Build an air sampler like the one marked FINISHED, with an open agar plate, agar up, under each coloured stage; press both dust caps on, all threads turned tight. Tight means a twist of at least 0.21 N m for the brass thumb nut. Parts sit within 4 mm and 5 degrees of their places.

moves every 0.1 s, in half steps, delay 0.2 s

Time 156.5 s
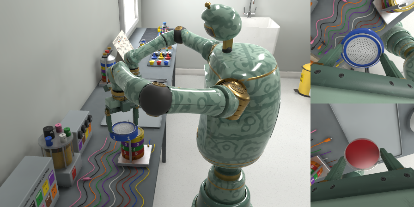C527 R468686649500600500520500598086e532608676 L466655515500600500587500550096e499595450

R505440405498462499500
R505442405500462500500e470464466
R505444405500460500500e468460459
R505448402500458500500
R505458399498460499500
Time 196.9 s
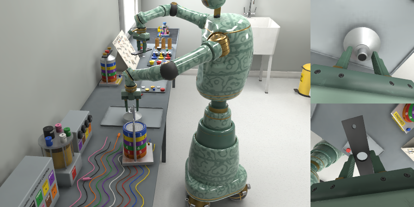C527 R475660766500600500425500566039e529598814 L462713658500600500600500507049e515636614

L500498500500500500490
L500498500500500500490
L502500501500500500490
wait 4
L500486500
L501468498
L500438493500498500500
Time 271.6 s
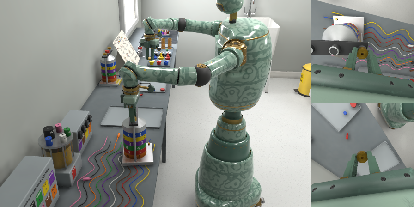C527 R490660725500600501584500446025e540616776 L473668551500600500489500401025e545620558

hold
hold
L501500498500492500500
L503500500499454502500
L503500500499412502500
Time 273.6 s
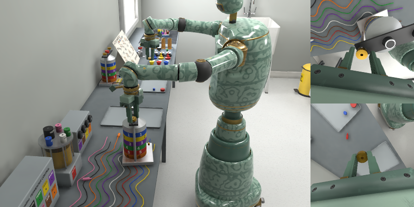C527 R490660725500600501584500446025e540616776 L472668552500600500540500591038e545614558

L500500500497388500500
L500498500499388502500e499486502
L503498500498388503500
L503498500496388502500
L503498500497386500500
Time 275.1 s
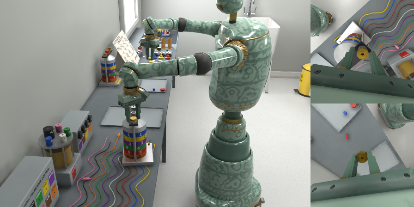C527 R490660725500600500584500446025e540616776 L472668552500600501418500443038e544608559

hold
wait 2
L502500501500548500500
L502500501500594500500
L502498501503610500500
L502498501504612498500e500504500
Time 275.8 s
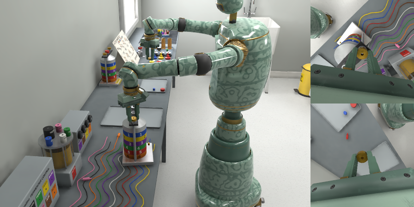C527 R490660725500600500584500446025e540616776 L472668551500600500411500454025e545608558

L502498501504614498500
L502498501504612498500
L502498501502612497500
L502498501502614497500
L502498501503614500500
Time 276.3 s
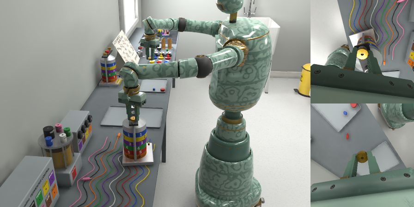C527 R490660725500600501584500446025e540616776 L473668551500600500415500552025e545610558

L500498500503614500500
L500498500504612498500e499506502
L500498500504612498500
L499498502504612498500
L499498502503612500500
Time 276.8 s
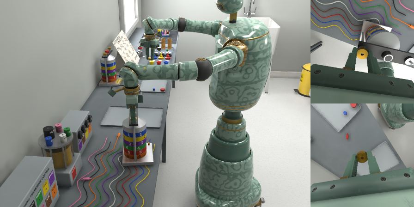C527 R490660725500600500584500446025e540616776 L473668551500600500503500600025e545613557

L499498502503614500500
L499498502504612498500e500502503
L499498502504612498500
R500500500 L499498502502612497500
L499498502502614497500
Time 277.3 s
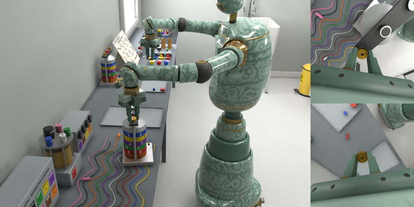C527 R490660725500600501584500446025e540616776 L473668551500600500588501548025e545616557

L500498503502614497500
L500498503502614497500
L500498503502614497500
L500498503502612497500e496500502
L500498503504612498500
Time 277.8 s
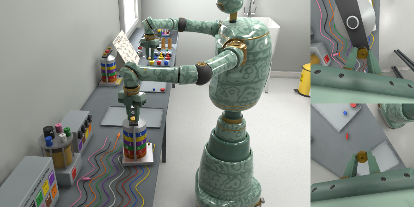C527 R490660725500600501584500446025e540616776 L473668551500600500585500448025e545618557

L500498503504612498500
L500498503504606498500
L500498503501568498500
hold
L500496503500504500500
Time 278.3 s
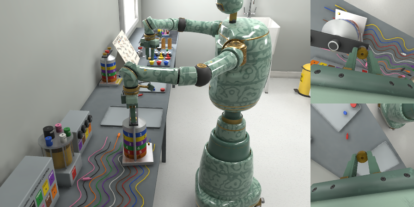C527 R490660725500600500584500446025e540616776 L473668551500600500500500400025e545620558

hold
L500496503500500500513
hold
hold
hold
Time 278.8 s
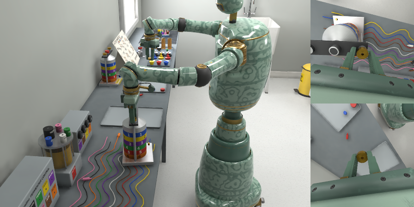C527 R490660725500600501584500446025e540616776 L473668552500600500489500401038e545620558

L501500498500492500500
L501500498500452500500
L502500501499410502500
L502498501498392503500
L503500500498388503500
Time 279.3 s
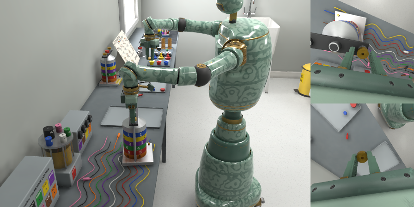C527 R490660725500600500584500446025e540617776 L473668552500600500513500401038e545620558

L501500498497386500500e499486502
L500498500497388500500
L502498501499388502500
L503500500499388502500
L501498498497386500500
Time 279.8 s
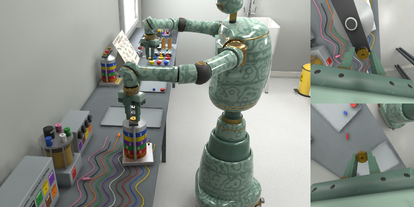C527 R490660725500600500584500446025e540616776 L473668552500600500592500460038e545617558

L500498500497388500500
L502500501496388502500
L502498501496388502500e503486500
L502498501499388502500
L502498501499386502500
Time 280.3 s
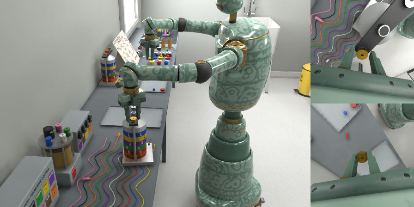C527 R490660725500600500584500446025e540617776 L473668552500600500580500559038e545616558

L503500500497388500500
L500500500497386500500
L500500500498386503500
L503498500498388503500
L503498500497388500500e499486502
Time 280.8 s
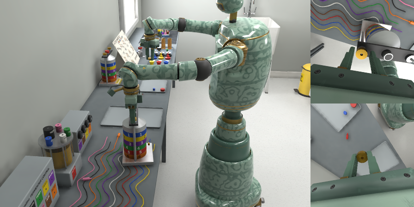C527 R490660725500600500584500446025e540616776 L472668552500600500489500599038e545613558

L500498500497388500500
L500498500499386502500
L502498501499386502500
L503500500496388502500
L500500500496388502500
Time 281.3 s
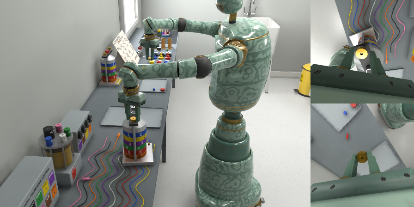C527 R490660725500600500584500446025e540617776 L472668552500600500409500541038e545611558

L500498500497388500500e496486505
L502498501499394502500
L503498500499432502500
L503500500
hold
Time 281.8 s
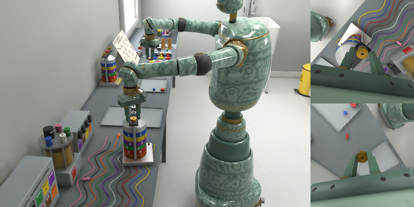C527 R490660725500600500584500446025e540616776 L472668552500600500416500446038e544608559

L500500500500500500474
hold
L502498501
hold
hold
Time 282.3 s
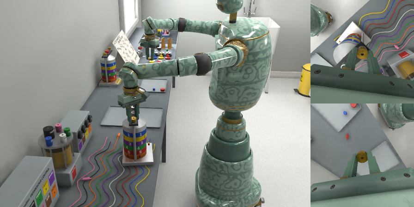C527 R490660725500600500584500446025e540616776 L472668552500600500418500442025e545608559

hold
L502498501500548500500
L502498501503594500500
L502498501504612498500
L502498501504612498500e500506500
L502498501502614497500
L502498501502612497500
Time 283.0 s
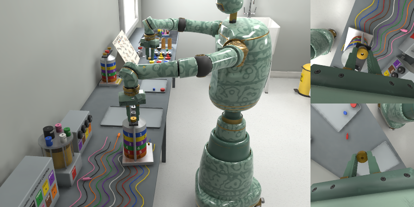C527 R490660725500600500584500446025e540616776 L473668552500600500400500493025e545610558

L502498501502614497500
L502498501504614498500
L502498501504612498500e500506500
L500498500503612500500
L500498500503614500500
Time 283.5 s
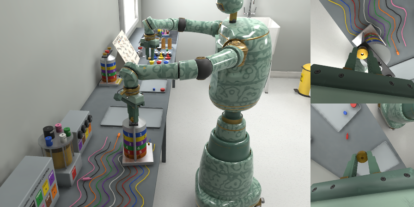C527 R490660725500600500584500446025e540616776 L473668551500600500444500583025e545612557

L500498500504612498500
L500498500504612498500
L499498502503612500500e500502500
L499498502503612500500
L499496502504614498500
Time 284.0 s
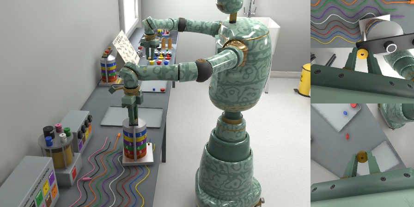C527 R490660725500600500584500446025e540617776 L473668551500600500543500590025e545615557

L499496502504614498500
L499496502502614497500
L499496502502614497500
L499496502502612497500
L500496503504612498500e499502502
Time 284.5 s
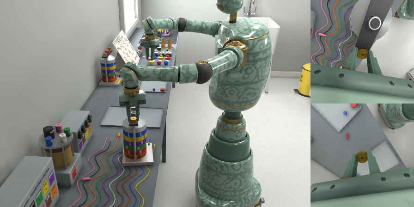C527 R490660725500600500584500446025e540617776 L473668551500600500600500508025e545617557

L500496503504614498500
L500496503502614497500
L500496503501614498500
L500496503501612498500
L500496503502604497500
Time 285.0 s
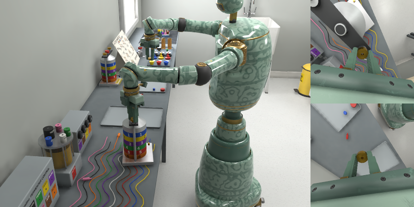C527 R490660725500600501584500446025e540616776 L473669551500600500557500418025e545619558

L500496503501566498500
hold
L500496503502504501500
hold
hold
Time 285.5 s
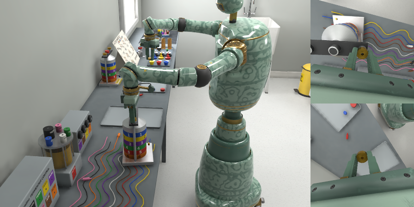C527 R490660725500600501584500446025e540616776 L473669551500600500490500401025e545621558

L500496503500500500513
hold
hold
hold
L501500498502492501500
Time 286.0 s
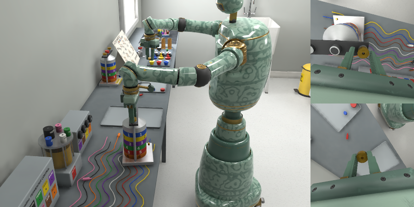C527 R490660725500600500584500446025e540616776 L472668552500600500489500401038e545621558

L503500500500452500500
L503498500499412502500e502484497
L502498501499392502500
L501498498499388502500
L500500500497386500500
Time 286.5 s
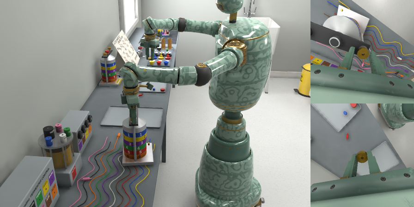C527 R490660725500600500584500446025e540616776 L473668552500600500532500405038e545619558

L502500501497386500500
L502498501496388502500
L503498500496388502500
L503500500499386502500
L500500500499386502500
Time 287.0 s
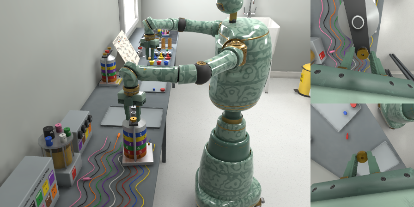C527 R490660725500600500584500446025e540616776 L473668552500600500598500480038e545617558

L500498500497388500500e500486503
L502498501497388500500
L502498501498386503500
L501500498498388503500
L501498498497388500500
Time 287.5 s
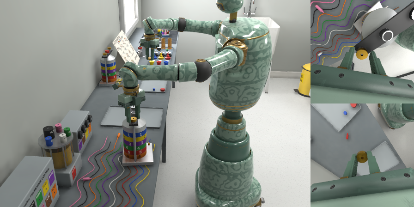C527 R490660725500600500584500446025e540616776 L473668552500600500566500575038e545615558

L502498501497386500500
L502500501499386502500e497488500
L503500500499386502500
L501498498497388500500
L500498500497388500500
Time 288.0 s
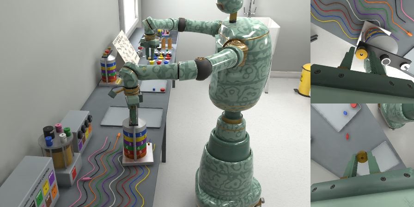C527 R490660725500600500584500446025e540616776 L473668552500600500469500595038e545613558

L502498501496386502500
L502498501498388503500
L503498500498388503500e500484500
L503500500497386500500
L502498501497388500500
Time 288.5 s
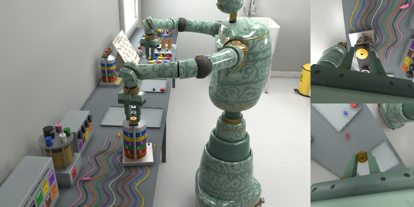C527 R490660725500600500584500446025e540616776 L472668552500600500402500521038e545611558

L500500500497396500500
L500498500499434502500
hold
hold
L502498501500500500474
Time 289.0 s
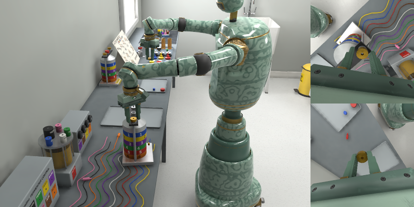C527 R490660725500600500584500446025e541616776 L472668552500600500418500443038e544608559

hold
hold
hold
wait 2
L502500501500542500500
L502500501503586500500
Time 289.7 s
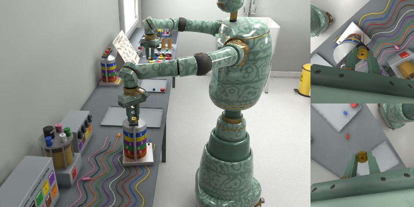C527 R490660725500600500584500446025e541616776 L473668551500600500418500443025e545608559

L502500501503602500500
L502500501504602498500
L502500501504602498500
L502500501504604498500
L502500501502602497500
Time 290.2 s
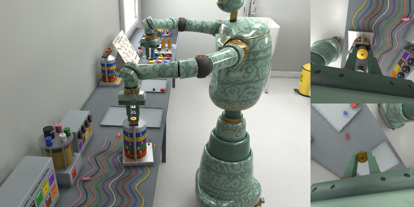C527 R490660725500600500584500446025e541616776 L473668551500600500401500517025e545610558

L502498501502602497500e499504502
L500498500504604498500
L500498500503604500500
L500498500503604500500
L500498500503602500500
